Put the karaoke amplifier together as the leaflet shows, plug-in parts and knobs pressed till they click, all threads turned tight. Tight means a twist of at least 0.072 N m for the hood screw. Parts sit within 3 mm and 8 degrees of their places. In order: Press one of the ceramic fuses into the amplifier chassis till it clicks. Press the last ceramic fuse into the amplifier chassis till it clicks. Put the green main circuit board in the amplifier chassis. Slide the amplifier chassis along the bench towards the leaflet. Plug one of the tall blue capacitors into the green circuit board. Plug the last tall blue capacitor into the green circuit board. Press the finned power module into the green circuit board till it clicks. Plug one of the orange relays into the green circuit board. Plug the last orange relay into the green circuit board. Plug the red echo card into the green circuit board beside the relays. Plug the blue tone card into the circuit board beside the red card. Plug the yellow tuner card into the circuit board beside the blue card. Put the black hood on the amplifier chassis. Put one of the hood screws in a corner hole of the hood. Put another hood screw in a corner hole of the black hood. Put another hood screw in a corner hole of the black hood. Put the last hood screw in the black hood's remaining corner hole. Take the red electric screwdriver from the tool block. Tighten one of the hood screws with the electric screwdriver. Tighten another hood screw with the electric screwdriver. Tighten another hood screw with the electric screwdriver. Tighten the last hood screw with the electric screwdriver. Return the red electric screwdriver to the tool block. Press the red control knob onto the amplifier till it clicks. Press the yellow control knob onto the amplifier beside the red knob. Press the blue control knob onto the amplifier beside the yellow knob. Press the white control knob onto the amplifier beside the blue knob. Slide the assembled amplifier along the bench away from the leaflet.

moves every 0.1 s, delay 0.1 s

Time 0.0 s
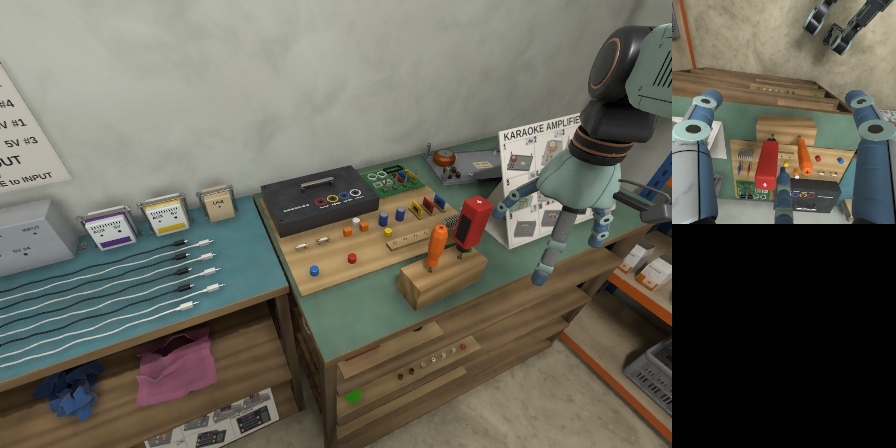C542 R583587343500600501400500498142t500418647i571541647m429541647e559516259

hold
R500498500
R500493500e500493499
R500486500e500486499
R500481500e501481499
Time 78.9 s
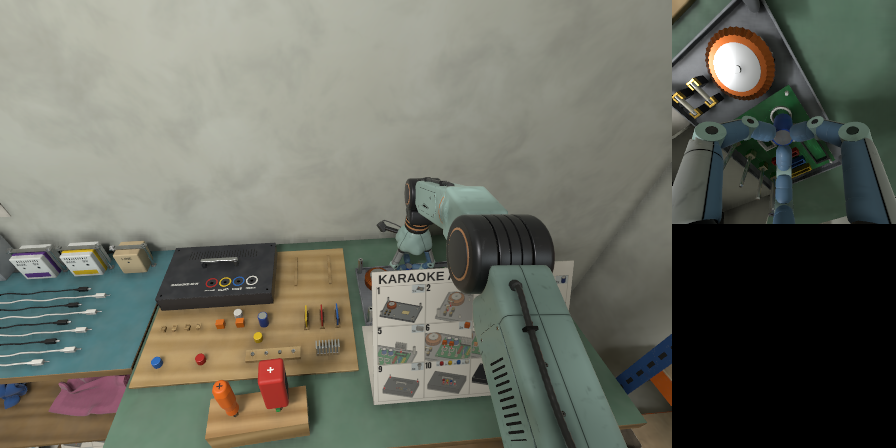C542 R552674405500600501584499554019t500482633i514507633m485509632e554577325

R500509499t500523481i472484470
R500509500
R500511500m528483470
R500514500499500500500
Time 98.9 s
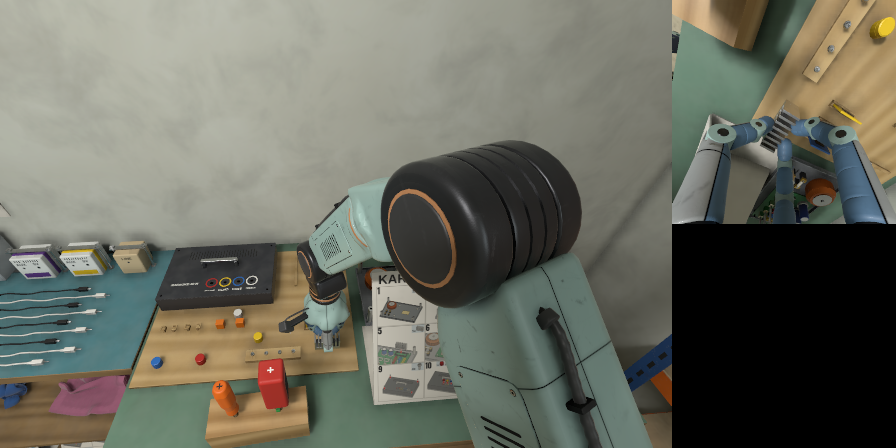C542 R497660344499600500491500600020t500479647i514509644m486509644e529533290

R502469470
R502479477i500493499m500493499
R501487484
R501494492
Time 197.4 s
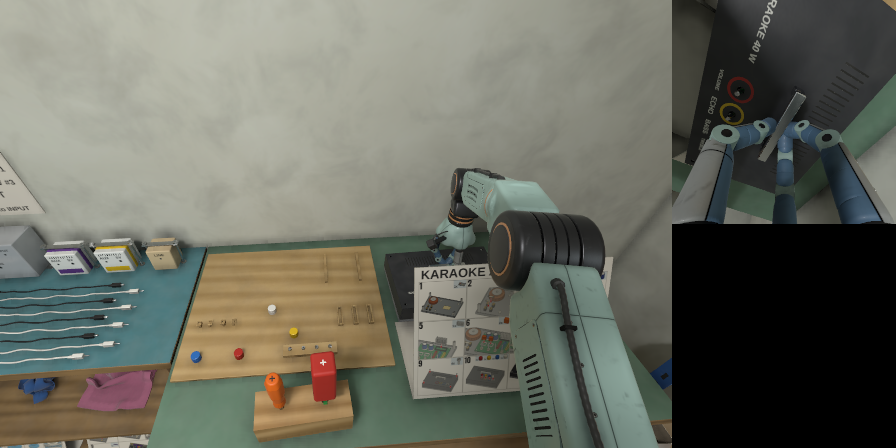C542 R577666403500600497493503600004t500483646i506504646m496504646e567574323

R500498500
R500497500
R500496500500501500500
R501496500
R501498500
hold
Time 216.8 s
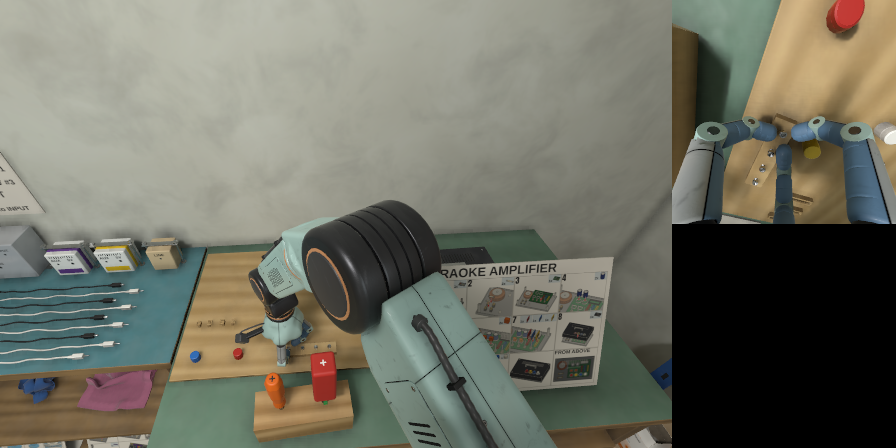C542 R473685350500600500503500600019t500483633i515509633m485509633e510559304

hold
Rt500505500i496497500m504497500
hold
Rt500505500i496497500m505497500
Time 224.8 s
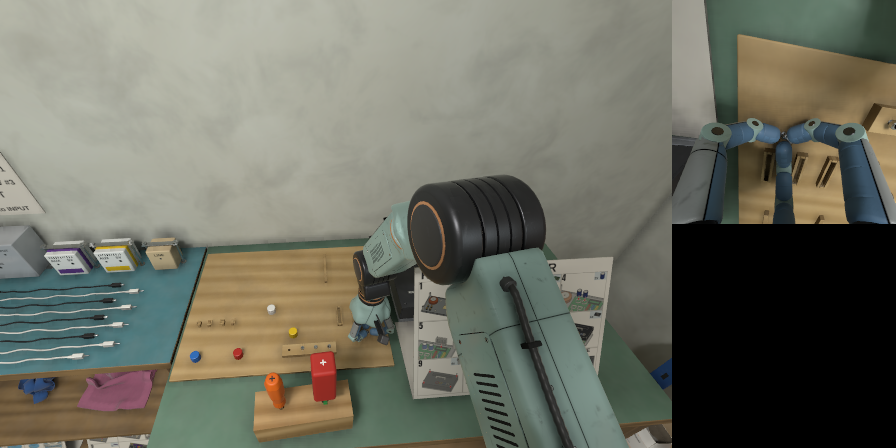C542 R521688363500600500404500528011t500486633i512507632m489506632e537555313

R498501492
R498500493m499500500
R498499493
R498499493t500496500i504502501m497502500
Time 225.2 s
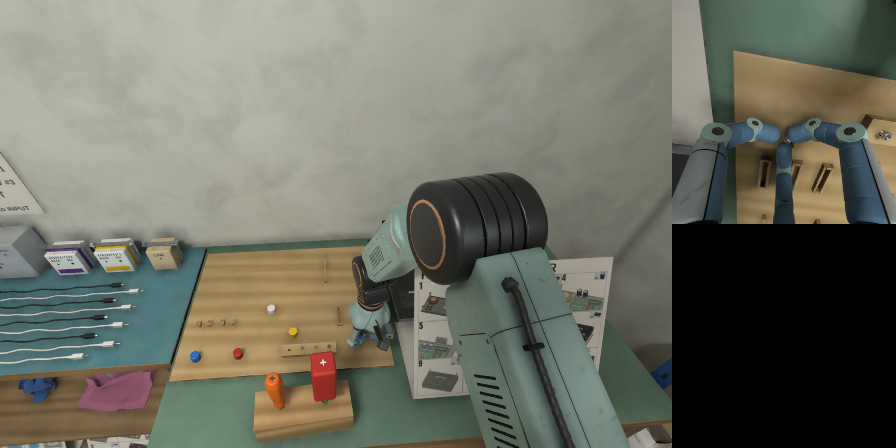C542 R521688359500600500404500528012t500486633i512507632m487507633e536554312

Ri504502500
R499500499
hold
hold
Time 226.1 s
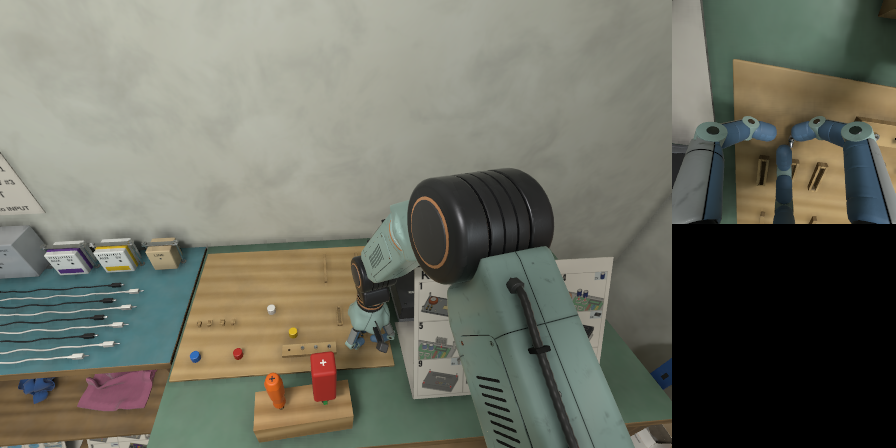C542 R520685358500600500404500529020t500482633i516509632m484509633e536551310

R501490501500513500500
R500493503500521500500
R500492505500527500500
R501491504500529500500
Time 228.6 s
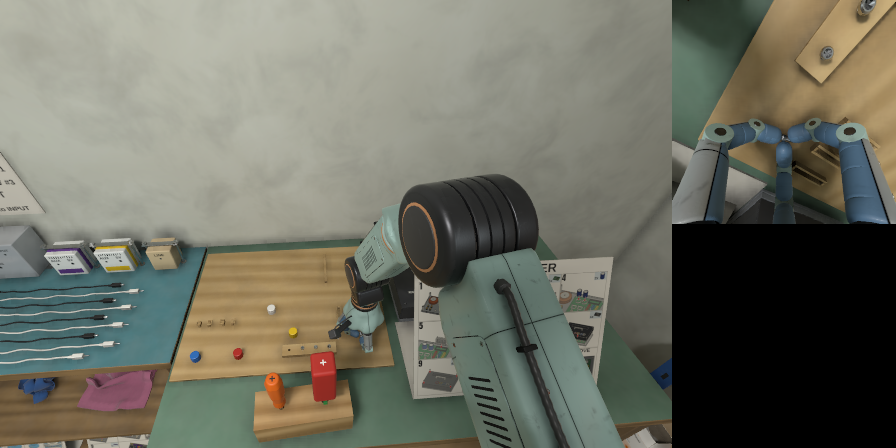C542 R518688360500600500480500598007t500489632i511506633m490506632e534555312

Rt500504500i496497500m504498500
Rt500500499i498499499m501499499
Rt500502497i496498496m504497496
hold
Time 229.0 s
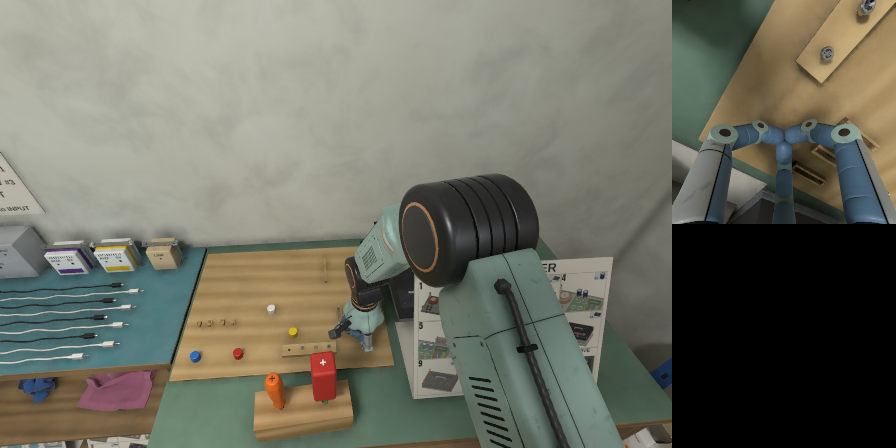C541 R518688360500600500480500598003t500491633i509505633m492505633e534555312

hold
hold
R500497500m504499498
R500494500
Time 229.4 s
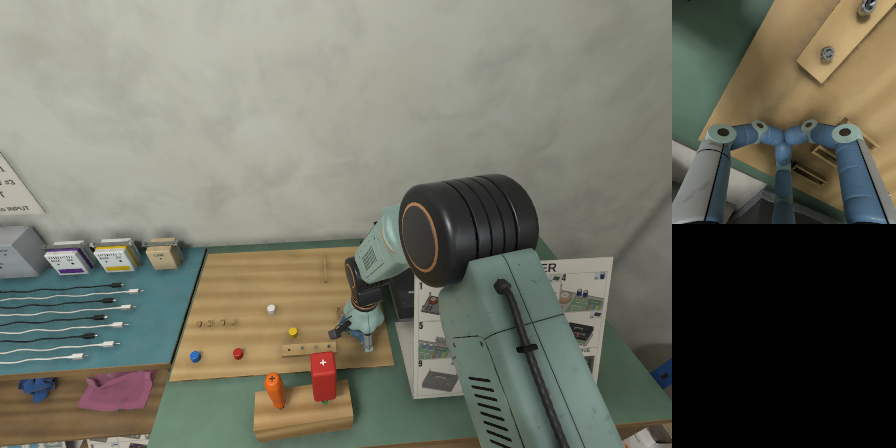C542 R518688360500600500480500598002t500491632i508505632m492504632e534554312

R500492500t500502499
R500491500
R500490500
R500490500
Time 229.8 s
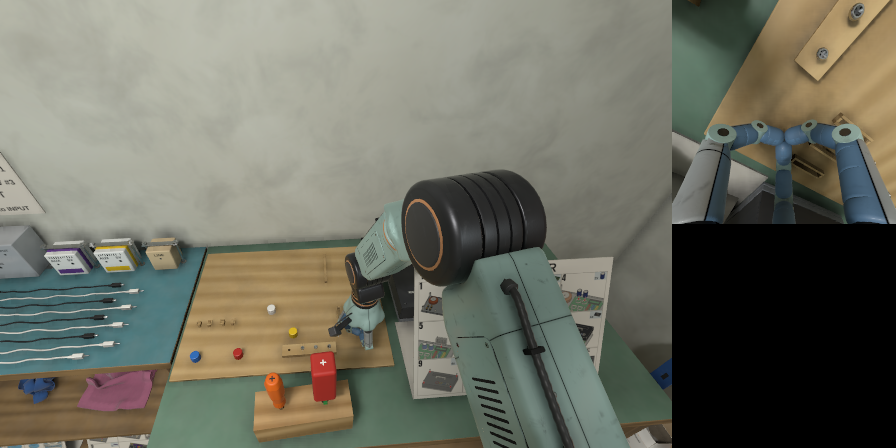C542 R518684360500600500480500598002t500491632i508505632m492504632e535552310

R500494500
hold
R500500500
hold
R499499500
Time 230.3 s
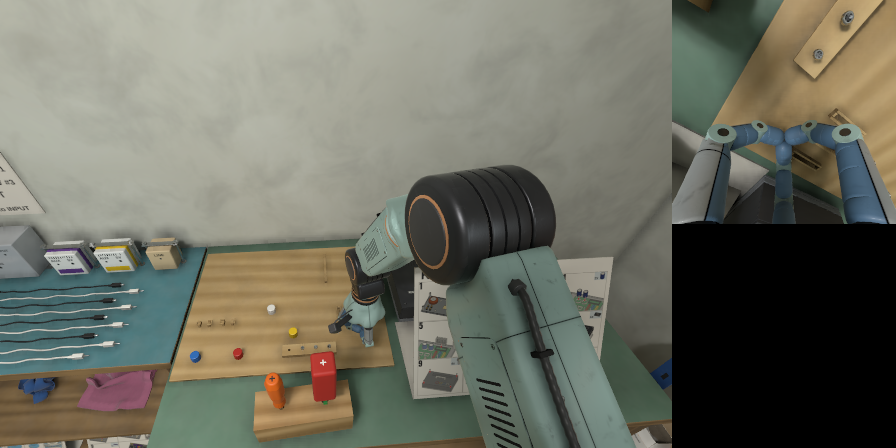C542 R518682360500600500480500598002t500491632i508505632m492504632e535551309

R496493503501496498500
R491488507502491494500
R483487510503484489500i497498498m504498497
R478489512504479486500
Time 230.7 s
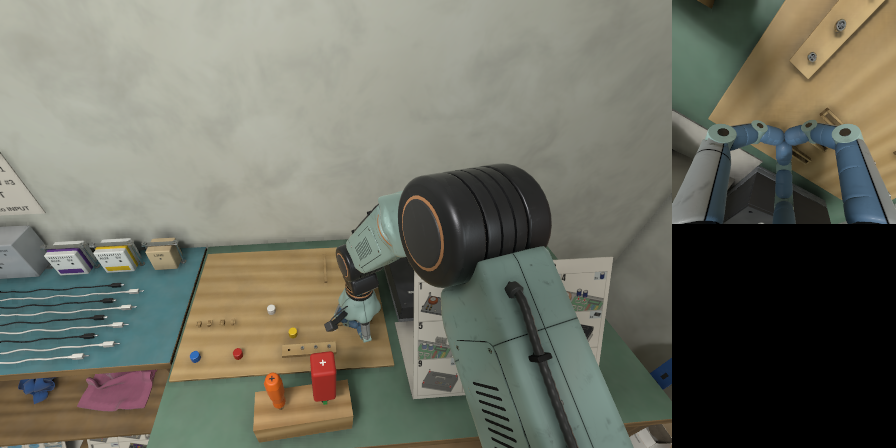C542 R514678362509600504466500594002t500491632i508505632m492505632e530550308

R476492512504477484500
R476495510503476483500
R476496508501476481500
R476497506500477481500
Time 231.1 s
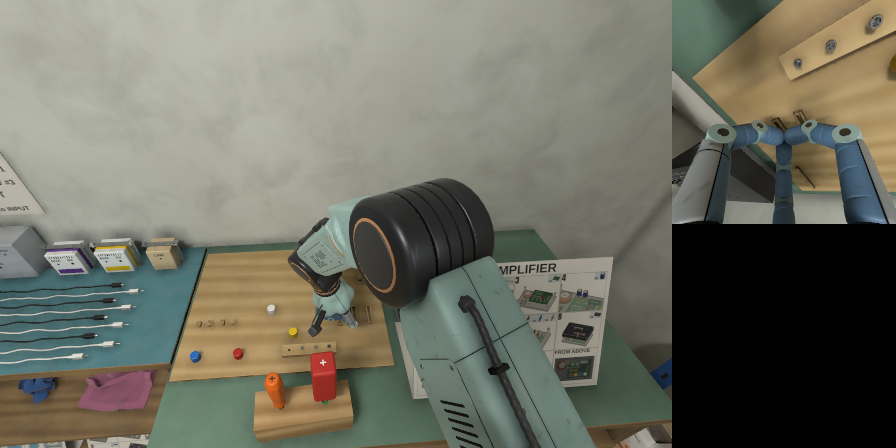C542 R504675367531594514436509576002t500491632i508505632m492505632e518555306

R477499503499478480500
R478500501498478479500
R478500499496479479500
R478500496495480479500
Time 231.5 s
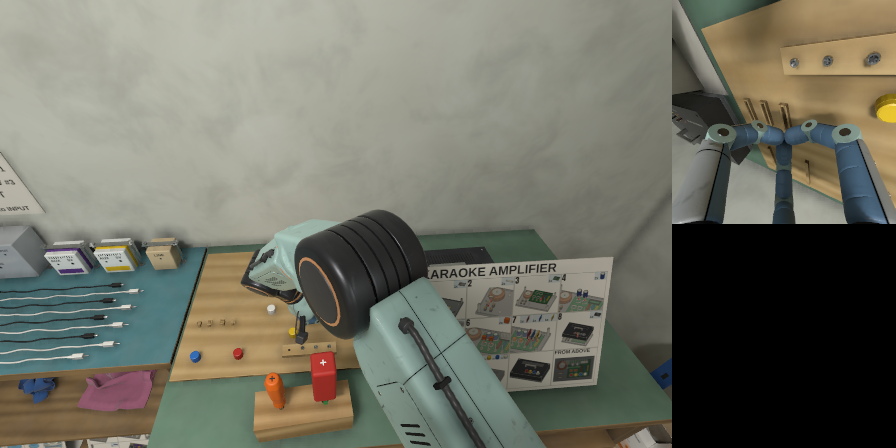C542 R494674368551582525421534551002t500491632i508505632m492505632e505565304

R479501493494481478500
R479502491493482477500
R480504489492484477500
R481505486490485477500
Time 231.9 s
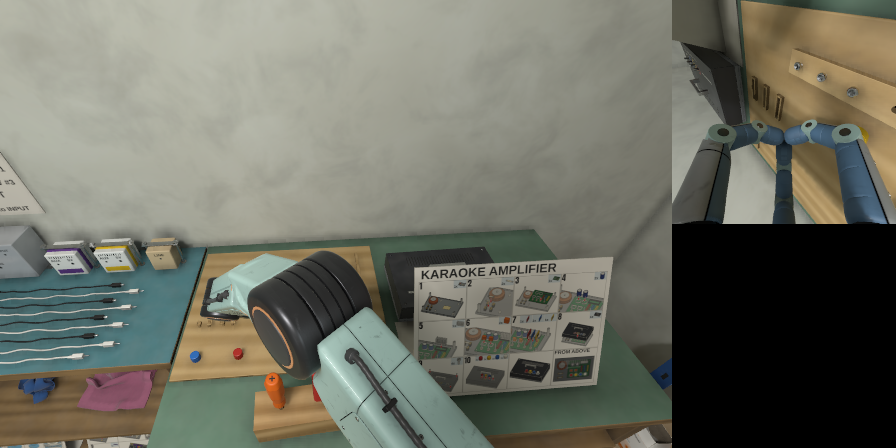C542 R486675364568565533427564524002t500491632i508505632m492505632e493577300

R481505484489485476500
R482506482489486476500t500503498i498498498m503497497
R483508480489488476500
R484509479489490476500
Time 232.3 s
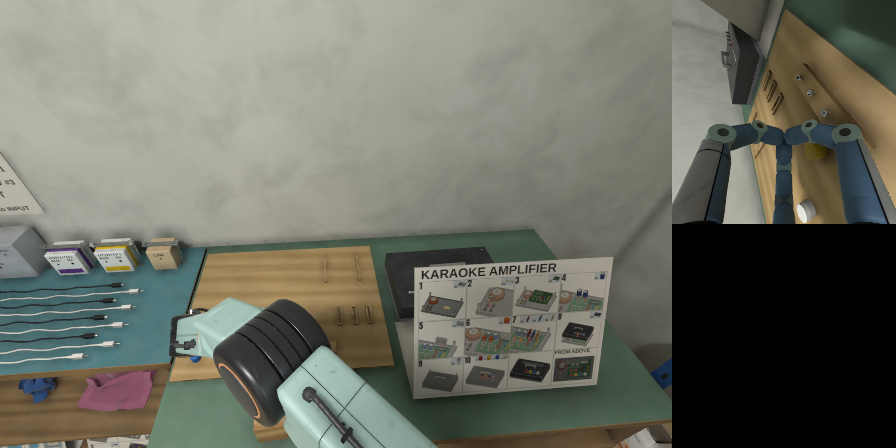C542 R478677355582541540457590495002t500491632i509505632m492504632e483593294

R488511483491493481500
R493511488494496488500
R497507494497498494500
hold
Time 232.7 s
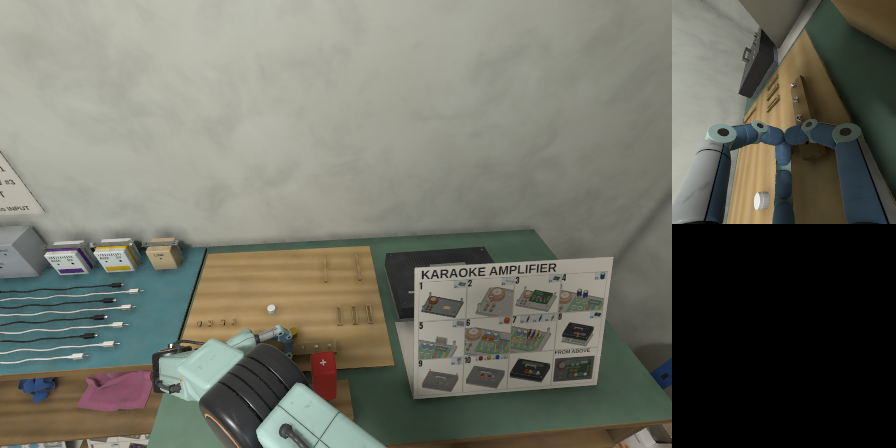C542 R475680351585531542472595486002t500491632i509504632m492504632e479606289

R501501500
hold
hold
R500502499
R500505498
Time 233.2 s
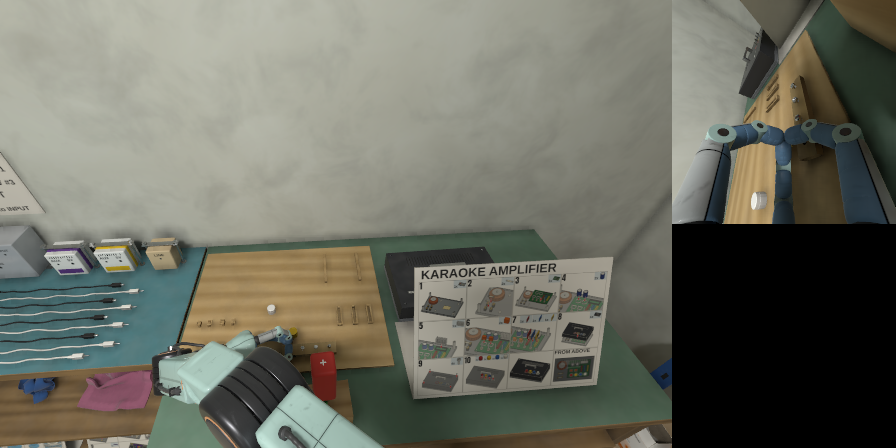C542 R475680351585531542472595486002t500491632i509504632m492504632e479606289

R501506498
R501505498
R500504499
R500503500
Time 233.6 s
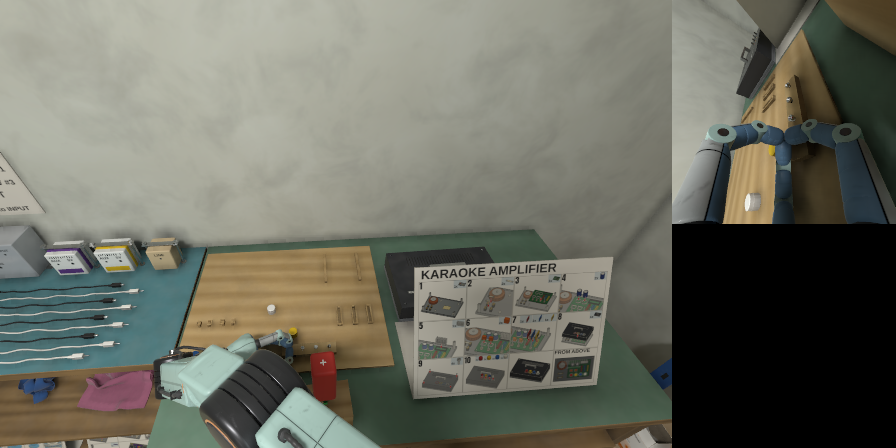C542 R475683350585531542472595486002t500491632i509504632m492503632e479608289

R500503500
R500503500
Ri497498499m504500498
hold
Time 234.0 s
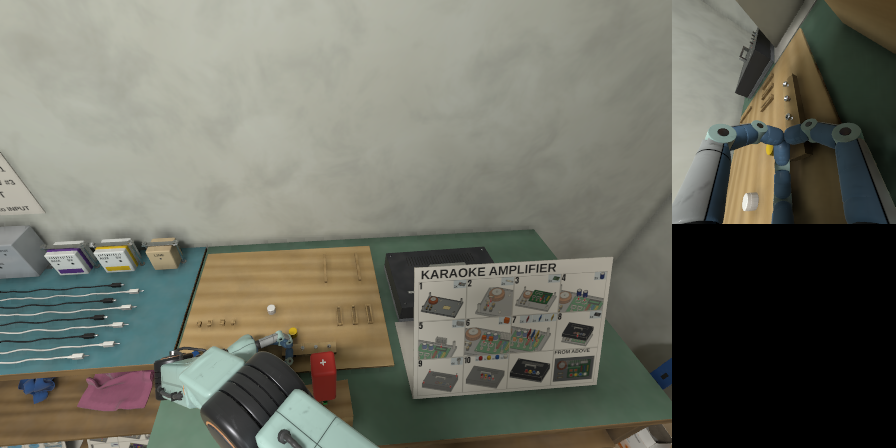C541 R475683350585531542472595486002t500491632i509504632m491503632e479608289

hold
hold
R500502500
R500503500
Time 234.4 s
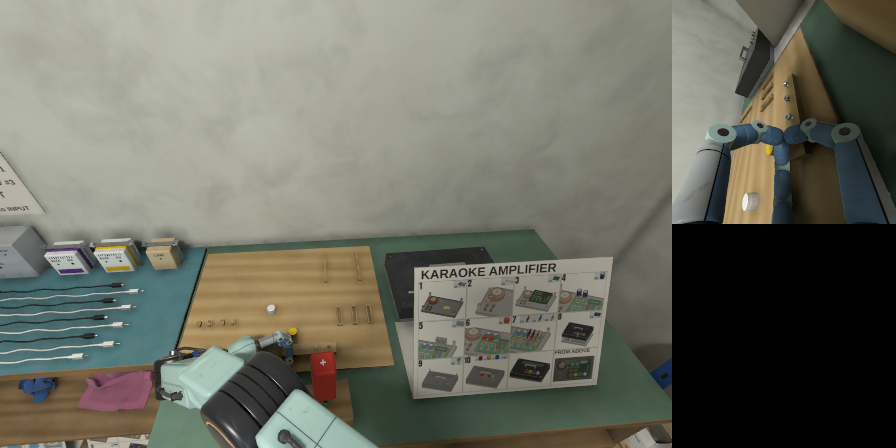C541 R475683350585531542472595487002t500491632i509503632m491503632e479608289

hold
R500503500
hold
Ri496501499m505502498
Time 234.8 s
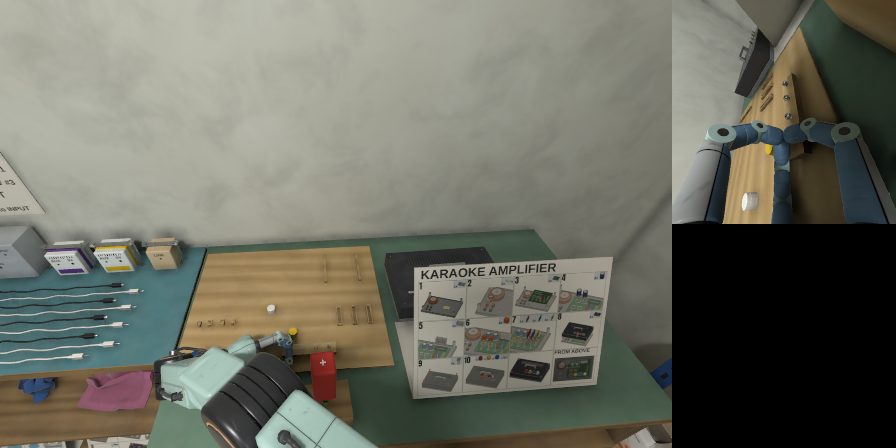C541 R475684350585531542472595487003t500491632i510503632m491502632e479609289

hold
Rt500502498i497501499m504501498
Rt500501500i499500500m501500500
Rt500499500i501500500m499501500
Rt500499500i501501500m499501500
hold
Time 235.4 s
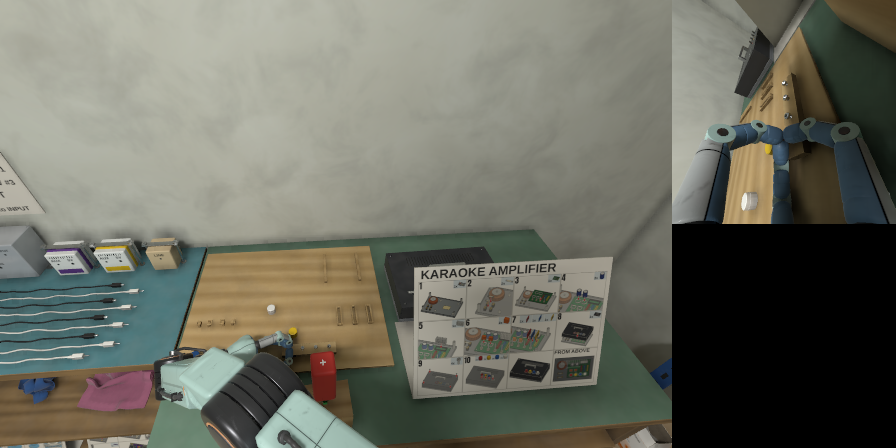C541 R475684350585531542472595486004t500490632i510502632m490501632e479609289

hold
Rt500498499i502503500m498503500
Ri503503501
Rt500498500i503503501m498504501
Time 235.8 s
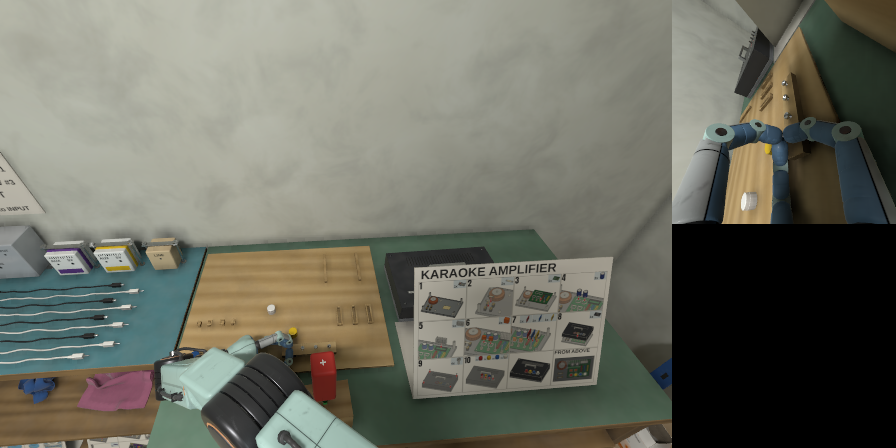C541 R475684350585531542472595486007t500488631i511503631m489501631e479609289

Ri502503501m498504501
Ri502503501m498504501
Rm499505501
R500501500
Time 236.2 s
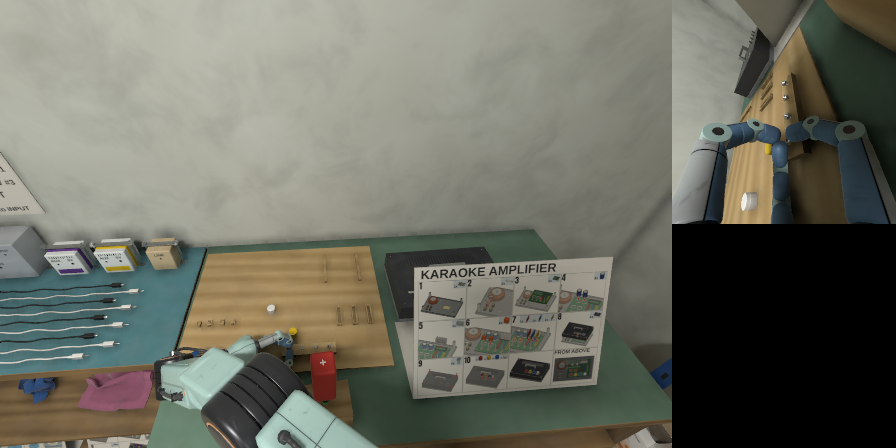C541 R475684350585531542472595487010t500487632i513504631m487503631e479609289

R500495500
R501488499i500503501m500504501
R500483499i499500501m500502501
R500483500i498500500m501499500
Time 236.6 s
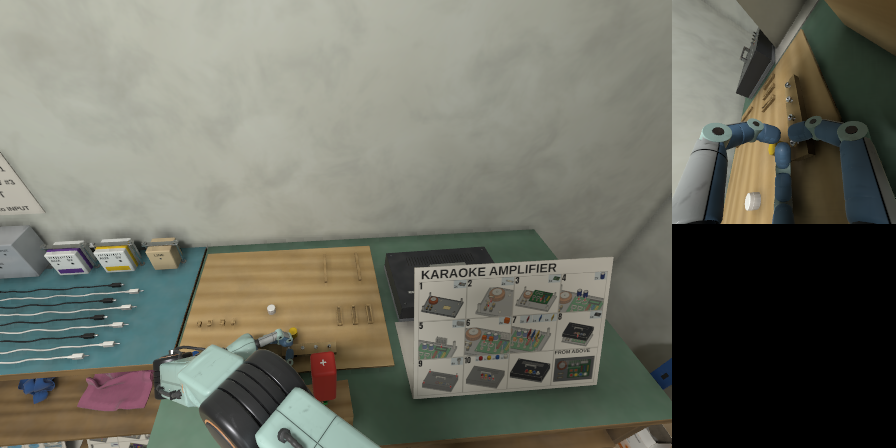C542 R475680350585531542472595486012t500487632i514506632m488507632e479604289

R500490500m501499500
hold
hold
R500498500503502505500t500496500i503503500m497503500
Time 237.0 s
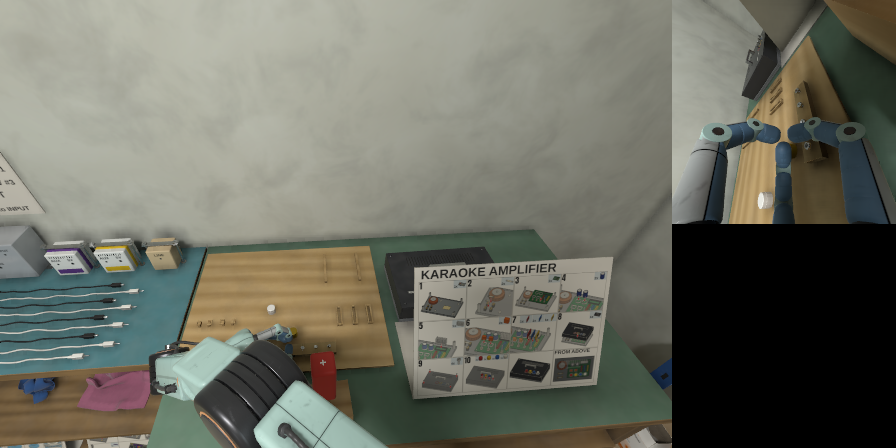C542 R475677350585531542472595486010t500487632i512506632m488506632e479601289

R500496500506504511500
R500495500510507518500t500496501
R500496501513511524500
R501496501515515528500
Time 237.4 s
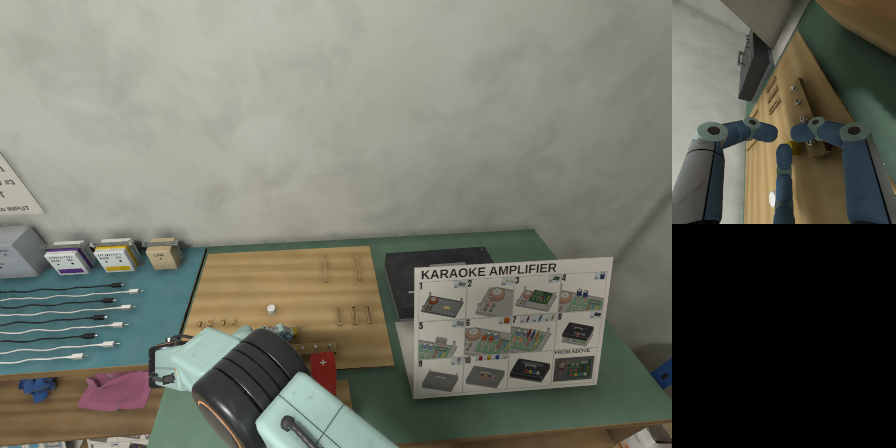C542 R475675350579546539448585504018t500483633i515509632m486509632e481590291

R501496500515518531500
R500496500514521532500
R500496501513524532500
R500497501511526531500
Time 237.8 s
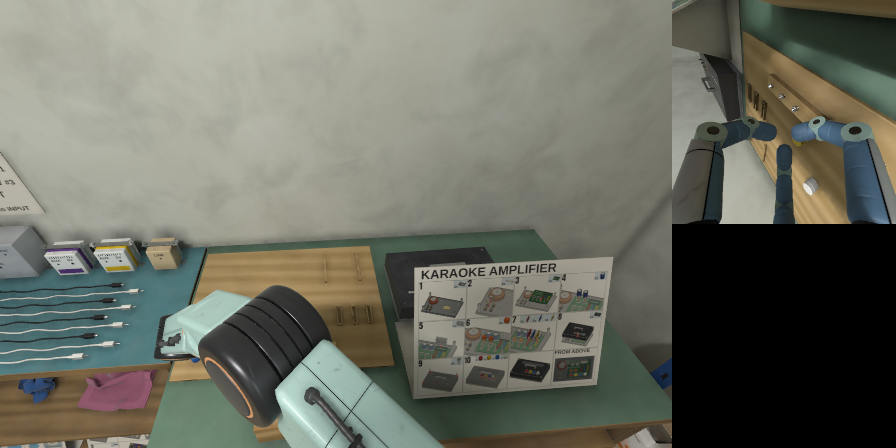C542 R474675350562572530423549540019t500482633i515509632m485509632e489572293

R501498500509528530500
R501498501507530529500
R501498501505530527500
R501498501502532526500
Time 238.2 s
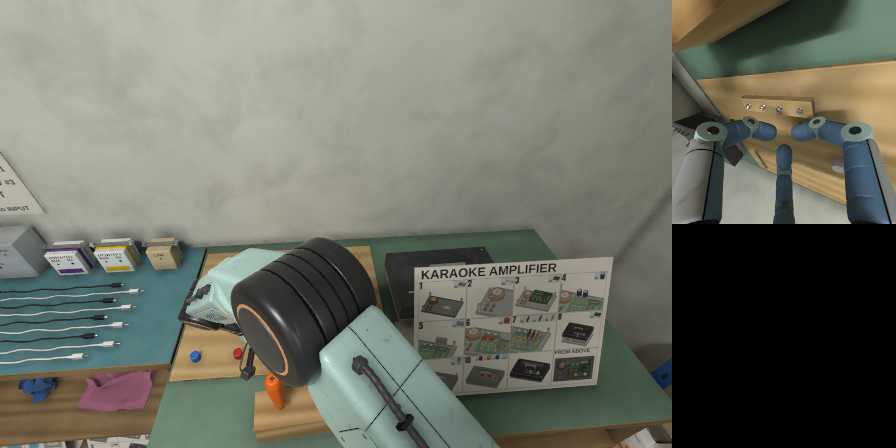C542 R474674350540590519433514573019t500482633i515509632m485509632e500559296

R501499501499532524500
R501499501497531522500
R501500501496529520500
R501500501496523515500
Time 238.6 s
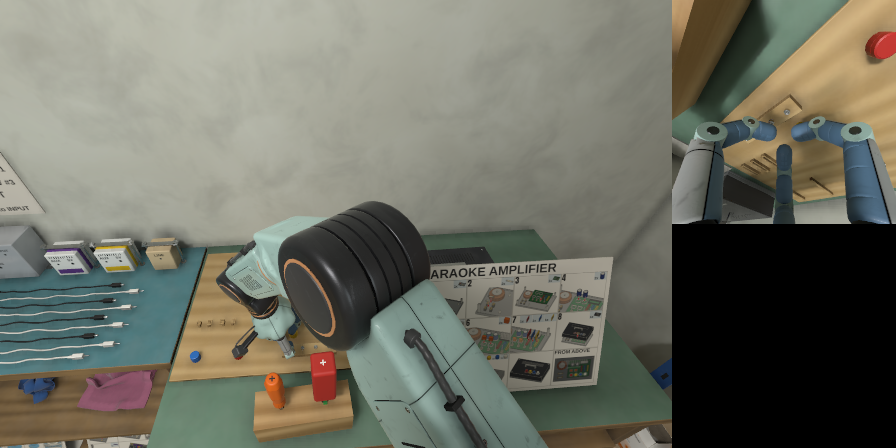C542 R473674350512599506472498596019t500482633i515509632m485509632e510553299

R501501500496515510500
R500507499497508505500
R500511500
R500508500
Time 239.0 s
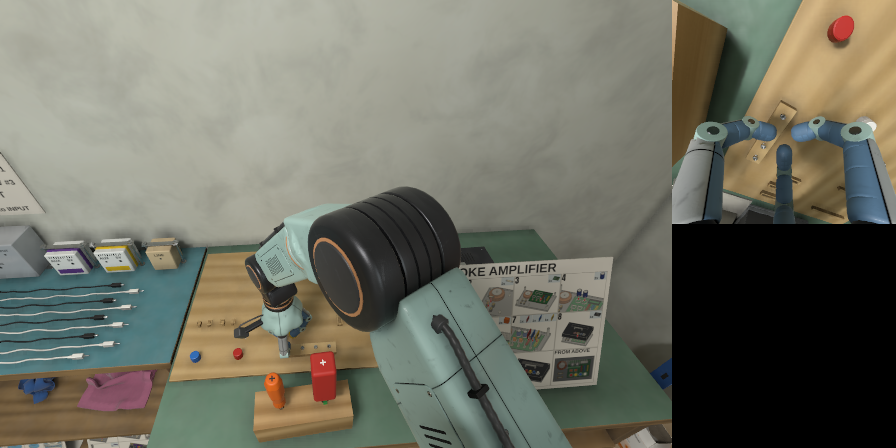C542 R473677350500600500493500600019t500482633i515509632m485509632e512554301

hold
hold
hold
R499511499
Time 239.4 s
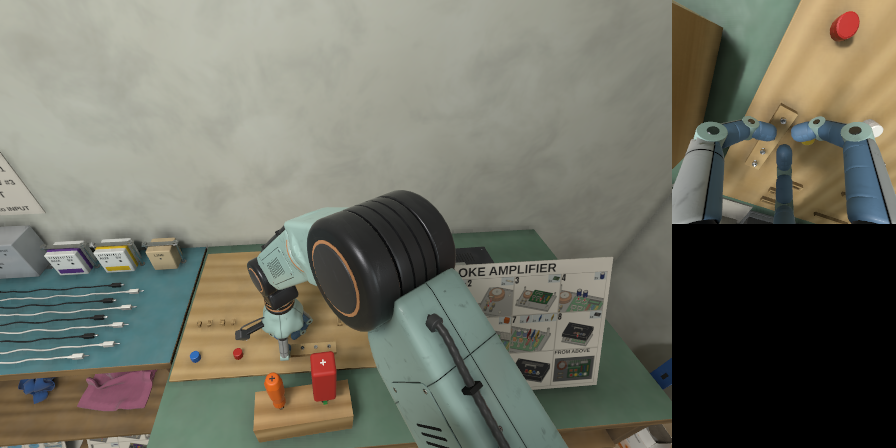C542 R473677350500600500493500600019t500482633i515509632m485509632e512554301

R499520498
R500520498
R500513500
R500507500
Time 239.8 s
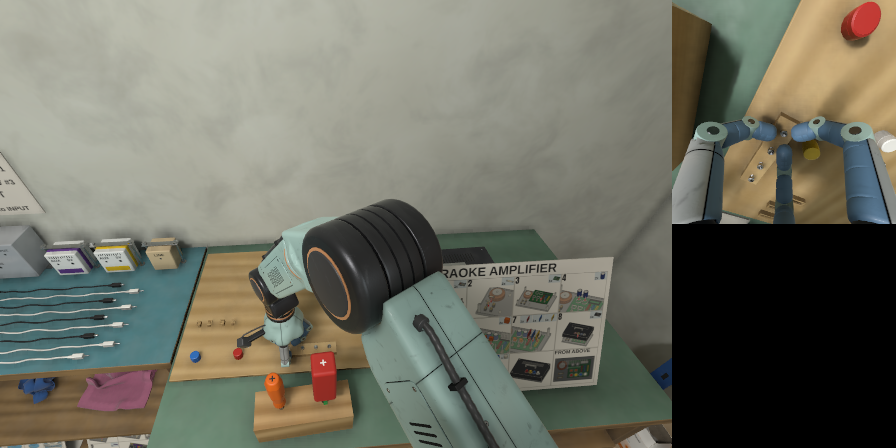C542 R473685350500600499492501600019t500482633i515509632m485509632e510559304

R500502500
hold
Rt500506499i496497500m504497500
hold
Rt500505500i496497500
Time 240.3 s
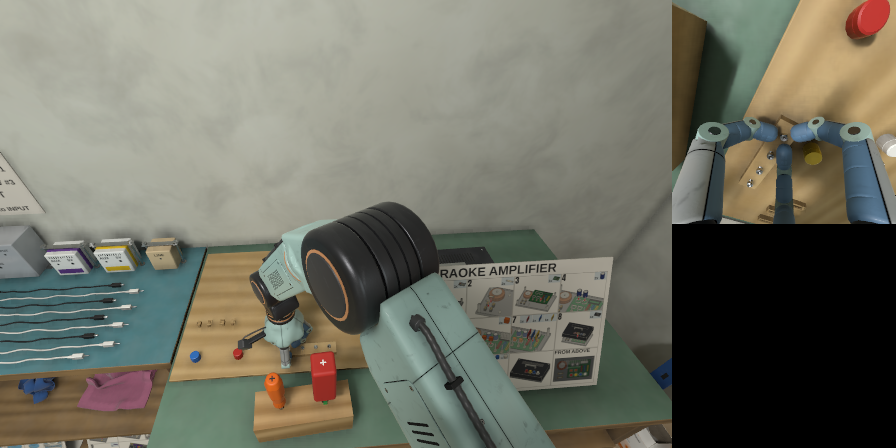C542 R473685350500600500492500600012t500487632i513507633m488507632e510559304

Rt500504500i496498500m504498500
Rt500504500i496498500m504498500
Rt500504500i496498500m504498500
Rt500499500i499500500m501500500
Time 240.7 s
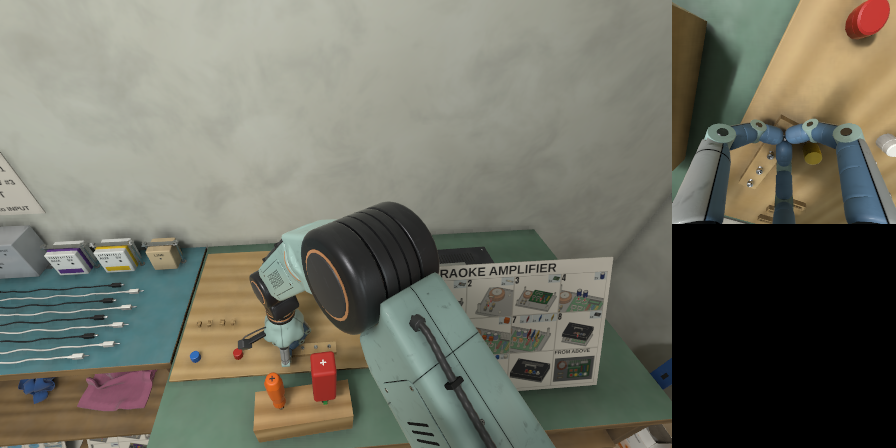C542 R473685350500600500492500600004t500491633i509505633m491505633e510559304

Rt500502498i496498497m504498497
Ri495498496m504497496
Rt500504498i495497497m505497497
hold
